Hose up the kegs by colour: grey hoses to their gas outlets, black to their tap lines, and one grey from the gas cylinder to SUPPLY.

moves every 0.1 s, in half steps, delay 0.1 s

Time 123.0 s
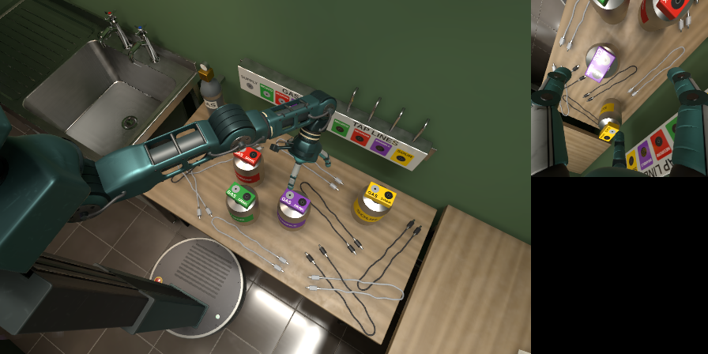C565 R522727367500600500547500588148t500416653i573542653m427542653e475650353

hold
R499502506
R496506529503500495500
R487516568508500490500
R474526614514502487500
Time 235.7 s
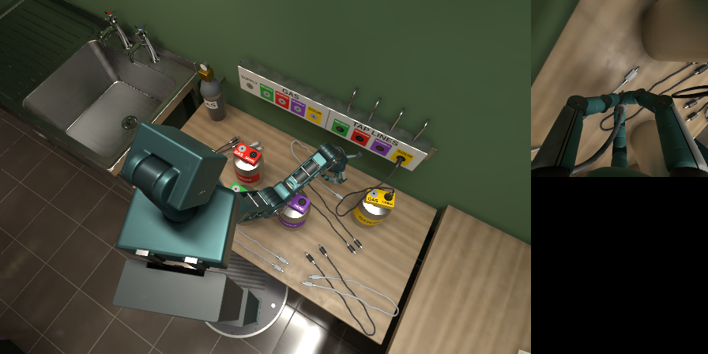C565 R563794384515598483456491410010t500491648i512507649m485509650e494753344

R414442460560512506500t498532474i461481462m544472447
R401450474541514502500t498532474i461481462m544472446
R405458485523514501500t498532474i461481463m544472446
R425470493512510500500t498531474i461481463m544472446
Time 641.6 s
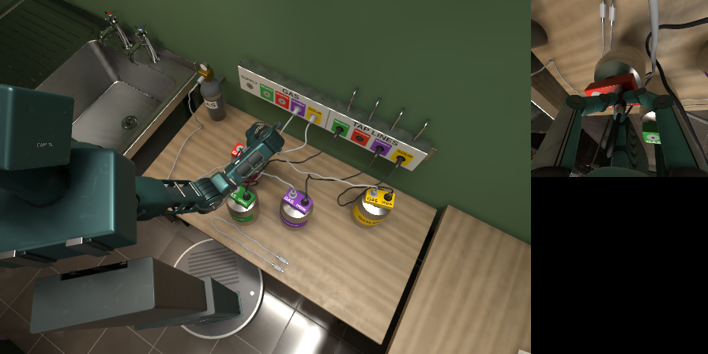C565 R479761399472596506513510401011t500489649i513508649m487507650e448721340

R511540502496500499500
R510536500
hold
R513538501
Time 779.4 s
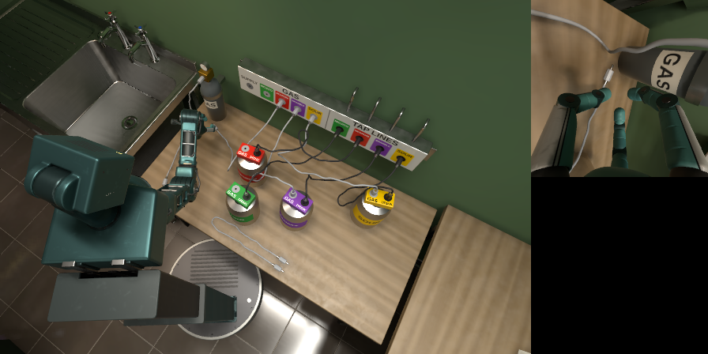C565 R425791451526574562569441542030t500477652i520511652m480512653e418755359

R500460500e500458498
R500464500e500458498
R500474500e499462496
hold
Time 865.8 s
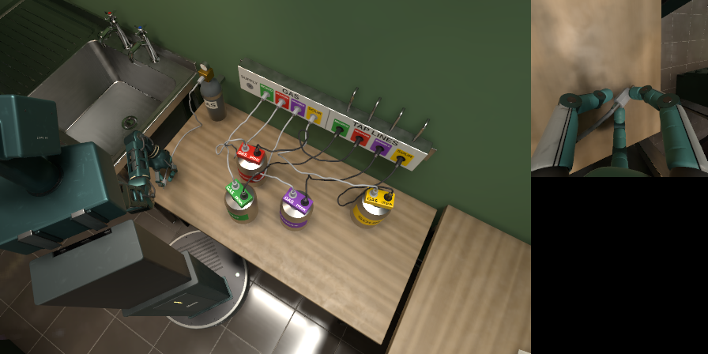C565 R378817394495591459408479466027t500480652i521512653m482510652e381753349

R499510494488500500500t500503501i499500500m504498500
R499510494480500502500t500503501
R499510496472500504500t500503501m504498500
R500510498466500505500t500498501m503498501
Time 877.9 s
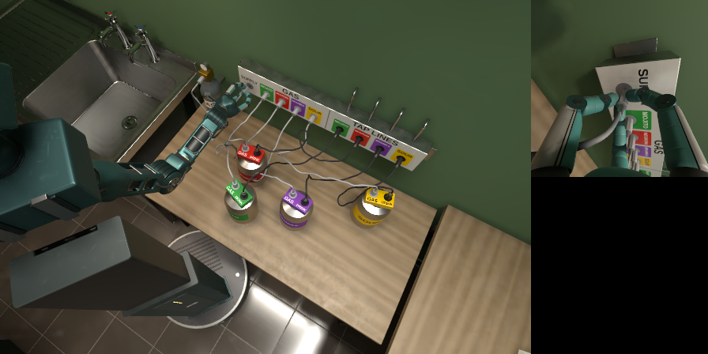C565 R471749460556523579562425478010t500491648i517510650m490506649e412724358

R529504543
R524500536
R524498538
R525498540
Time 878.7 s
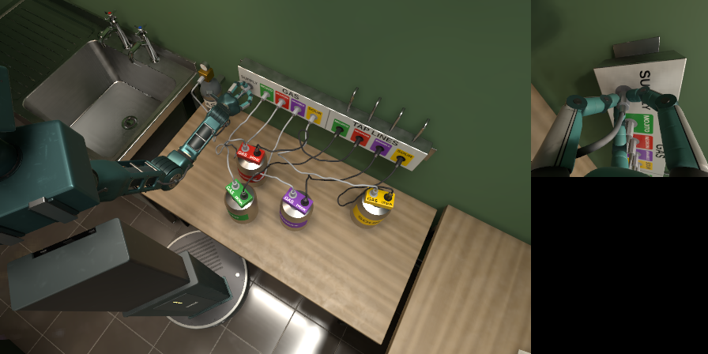C565 R473750462556523579562425478010t500491647i517510650m490506648e414722360

R518498527
R510498516
R506498507
R500496502
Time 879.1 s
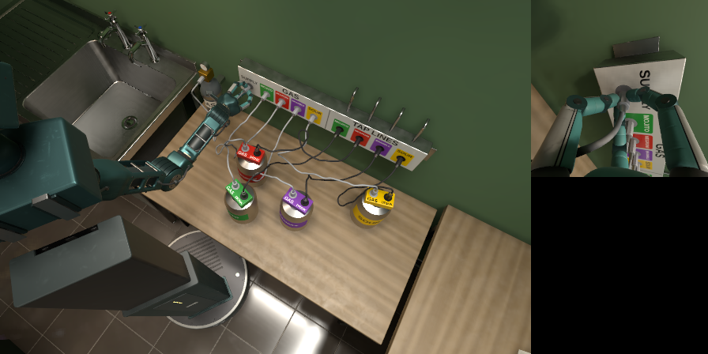C565 R473750461556523579562425478010t500491647i517510650m491505648e413723359

R498496500
hold
hold
R500500502505496497500
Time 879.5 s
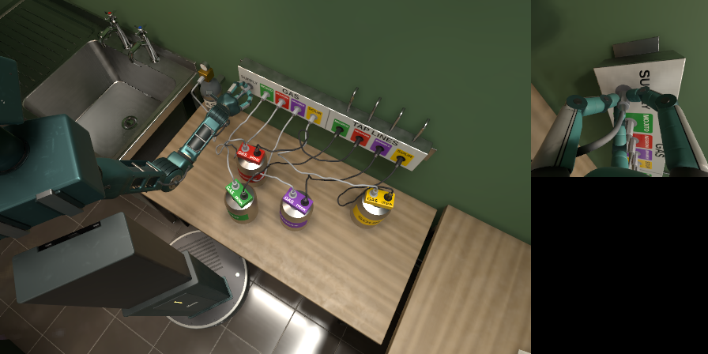C565 R473750461556523579562425478010t500491647i517510650m491505648e412724358

R500502502513492493500
R502504502516490490500
R502504502514490491500
R500502502509492492500
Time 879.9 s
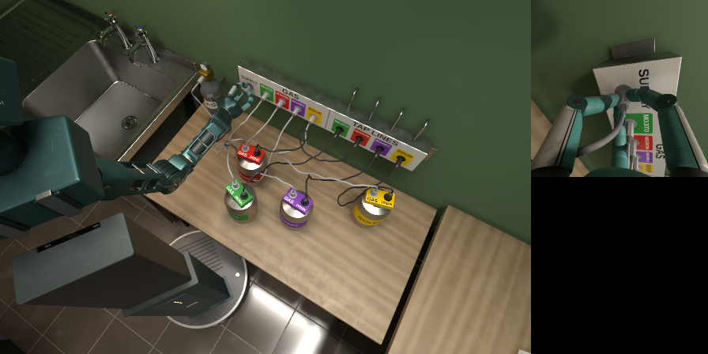C565 R473750461553513584559424474010t500491647i517510650m491505648e412724356

R501500504
hold
R499498504500500500500
hold
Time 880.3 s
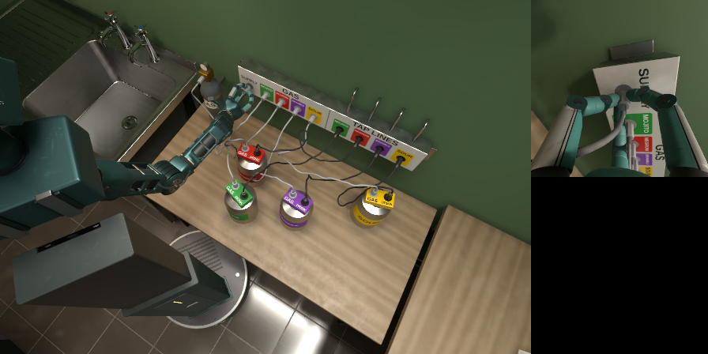C565 R473750461552510585558423474010t500491647i517510651m491505648e413724356

hold
hold
hold
hold
R501498504
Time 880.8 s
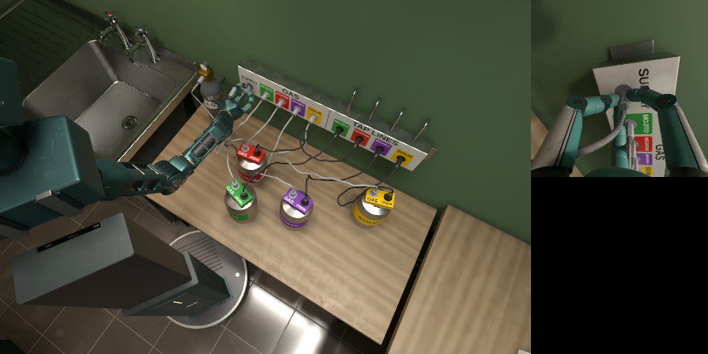C565 R473750461552510585559423474010t500491647i517510651m491505648e413724356

R503498505
R506498509
R509498513
R510500516
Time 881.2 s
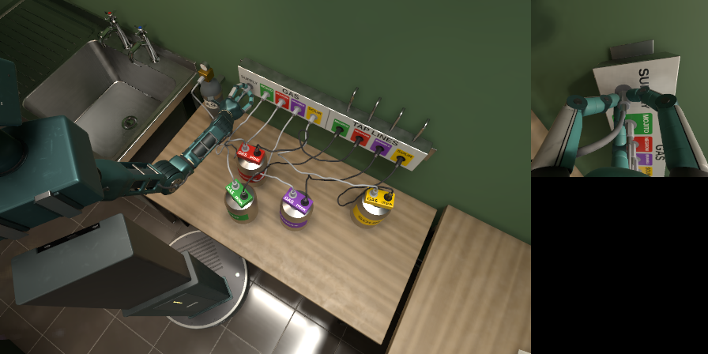C565 R473750461552511585559423474010t500491647i518510650m491505648e413724356

R512500518
R512500518
R514498518
R512496520
hold
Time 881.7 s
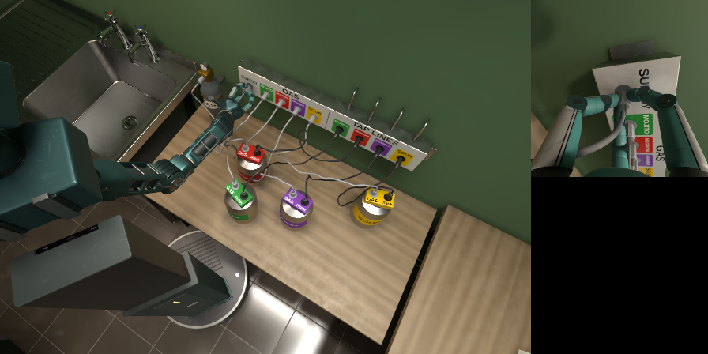C565 R473750462552510585559423474010t500491647i518510650m491505648e414723357

R510496520
R511498522
hold
R512500520
R517498525
R521498530
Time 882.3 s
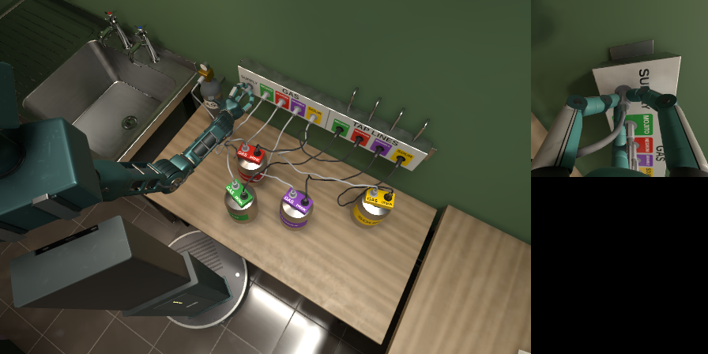C565 R473750462552510585559423474010t500491647i518510650m491505648e414723358

R524498536
R527498539
R527496541t500530476m540477455
R526496538
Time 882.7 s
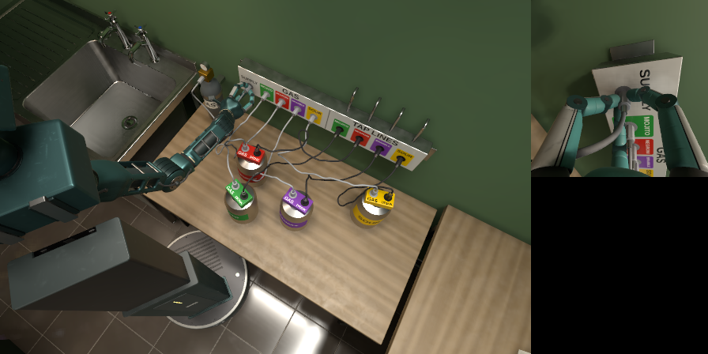C565 R474751463551510585559423474009t500492646i518510650m491505648e415722360

R526494538
hold
hold
R517494525
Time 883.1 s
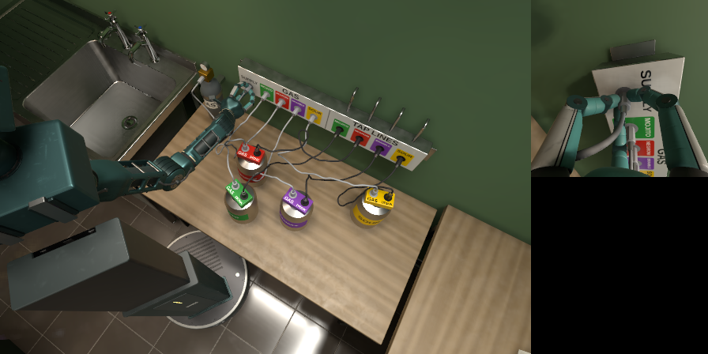C565 R474751463551510585559423474009t500492646i518510650m491505648e416722360

R511494514
R505494505
R500494498
R497494495
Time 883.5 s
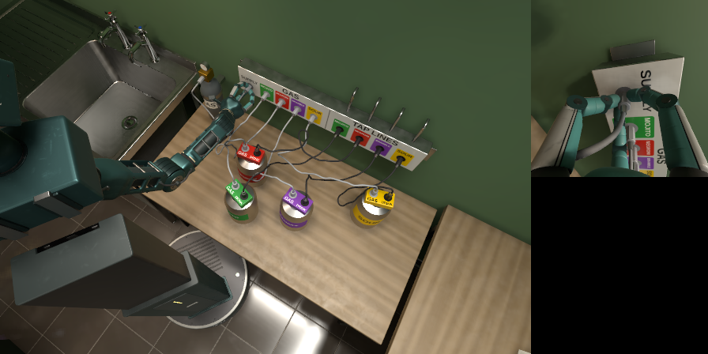C565 R474751463552510585558423474009t500492646i518510650m491505648e414723357

R496494493
R494494493
hold
R494496493
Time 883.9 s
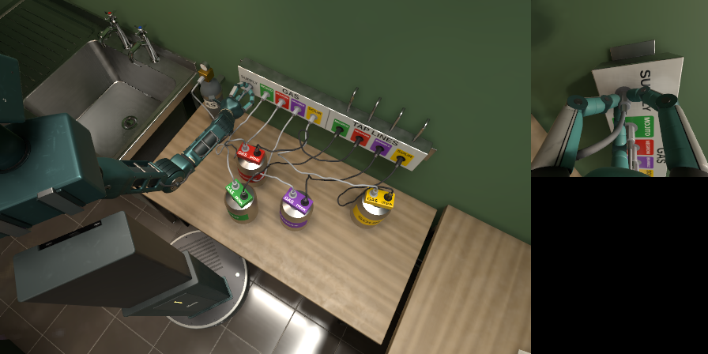C565 R474751463552510585559423474009t500492647i518510650m491505648e413724357

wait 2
R497496496t500527479i457475459m537478460
R500496500t500511493i472484481m521488483
Rt500489503i496497498m496502500
Rt500481506i506503502m486508504
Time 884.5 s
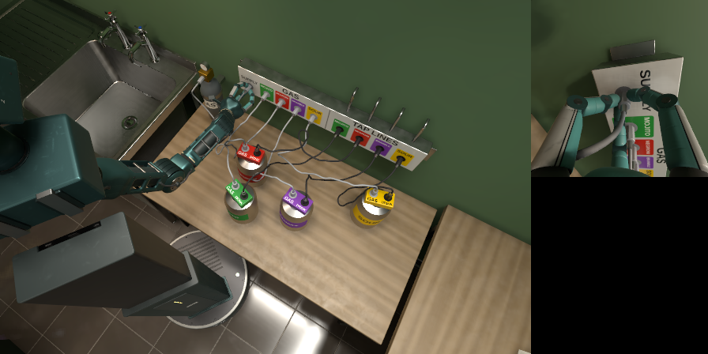C565 R474751463552510585559423474011t500491647i518510651m490506649e414724357

R500498500t500480506i507504502m484509504
R497502496t500488503m487507503
R491502486t500497500i503502501m496503501
R485498477t500501499
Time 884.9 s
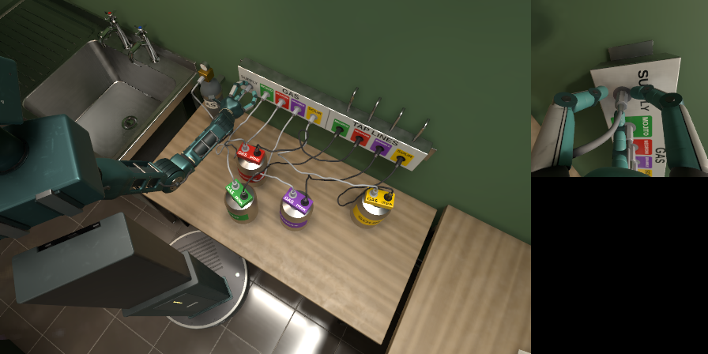C565 R474750462552510585558423474041t500471653i524514652m475515653e414724357

R479492470i499500500m502499500
R477484468t500501500
R475472468
R471456469
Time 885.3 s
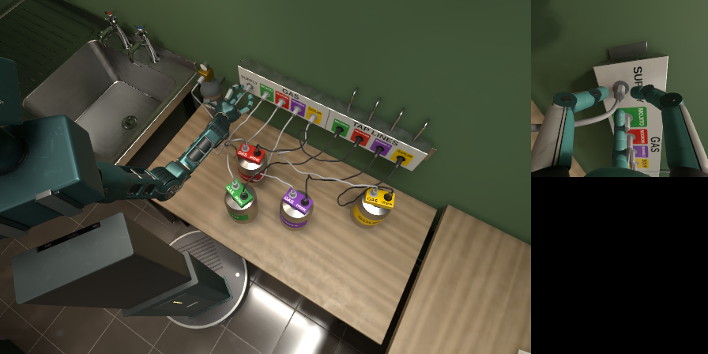C565 R470748456552511585559423474038t500472652i524514653m476514653e409727352

R476442472
R483432475
R491420477
R494414481
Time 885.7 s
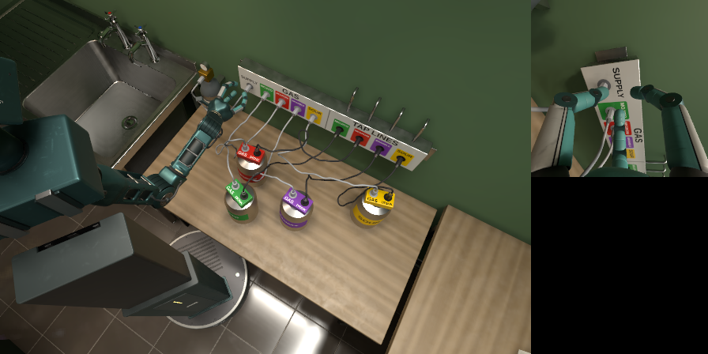C565 R465735450552511585559423474038t500473652i524514653m476514653e405730347

R497424484
R498444490
R499470494
hold
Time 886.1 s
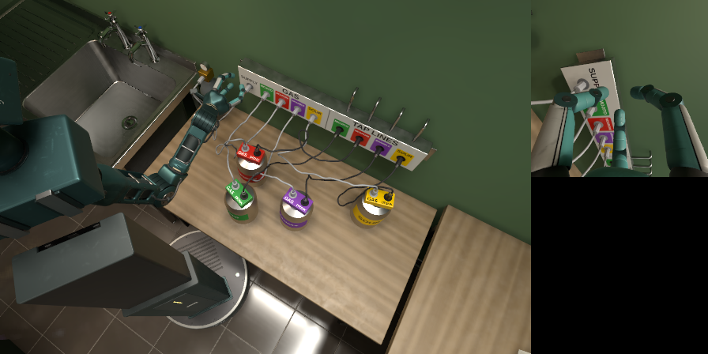C565 R464721447552511585559423474038t500473652i524514653m476514653e406729347

R500500500
hold
R498498498t500497500i502501500m497501500
R488488482504500497500t500492500i507504500m493504500
R473476461507502494500t500490500i509505500m491505500
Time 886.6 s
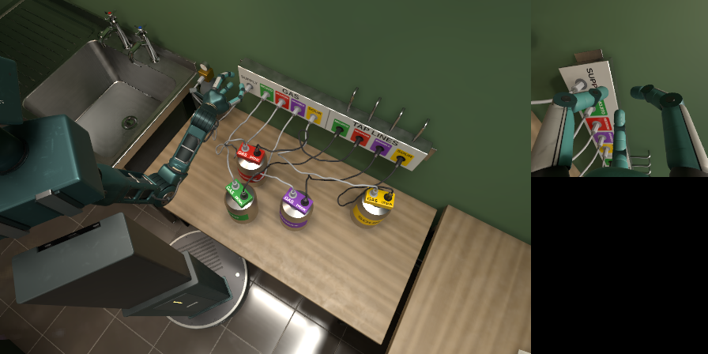C565 R464721447552510585558423474041t500471652i525514653m475514653e407729347

R458462435513502491500
R446450417514502489500
R441444410516504487500
R444446416516504487500
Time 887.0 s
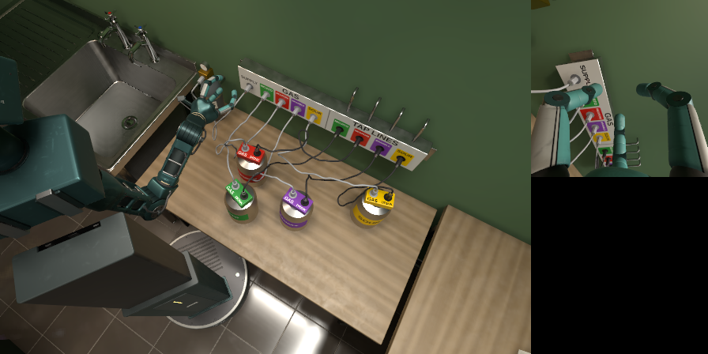C565 R455712433553500585553422467059t500462652i533519653m467519653e399733338

R456456434513502491500
R470470453507502494500
R485484477
R497496495502500498500
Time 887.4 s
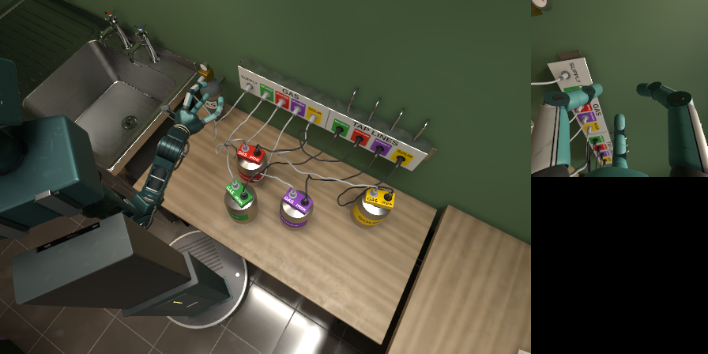C565 R447704420555491583548422460059t500462652i533519653m467519653e388734325

R500500502
hold
hold
hold
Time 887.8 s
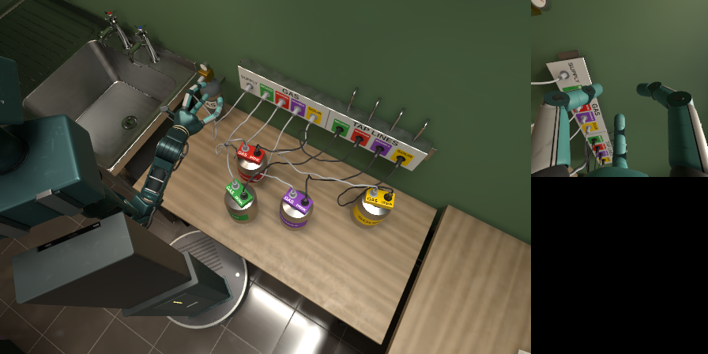C565 R447704420554490583547422460059t500462652i533519653m467519653e388734325

hold
hold
hold
hold
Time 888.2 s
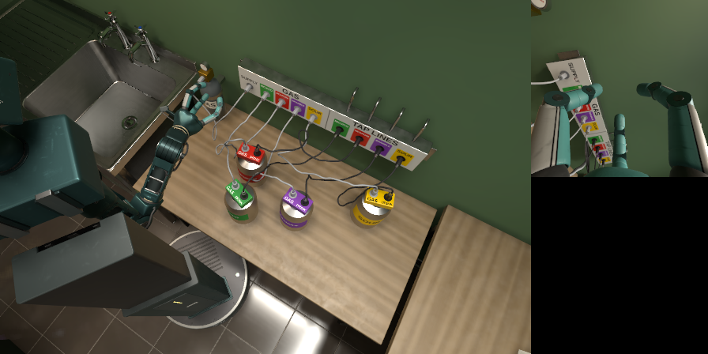C565 R447704420554490583547422460059t500462652i533519653m467519653e388734325

hold
hold
hold
hold
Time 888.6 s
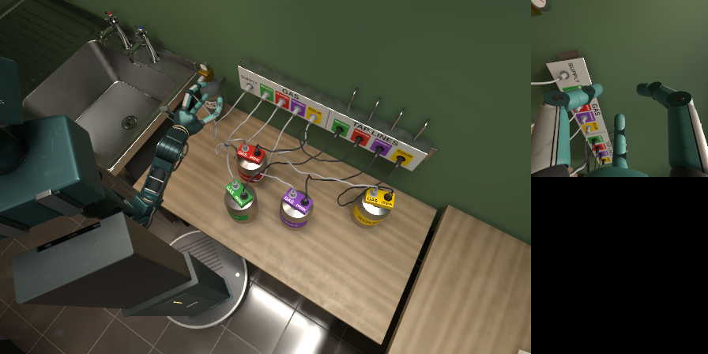C565 R447704420554490583548422460059t500462652i533519653m467519653e388734325

done
